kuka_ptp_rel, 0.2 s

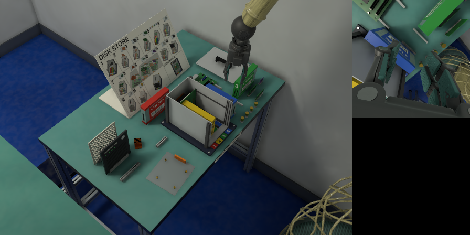R joints 150 23 -15 122 -28 -24 98, 572 -445 180, 1 0 -100, -99 12 -1, 50. Torso joints 695. Base. Camera 699 627 1187, 6 -63 -77, -99 -10 0

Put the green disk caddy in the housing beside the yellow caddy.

PTP_REL {A1 -1.19, A2 1.31, A3 -4.01, A4 -0.01, A5 3.74, A6 2.78, A7 4.55}
SET_torso({t1 -0.9})
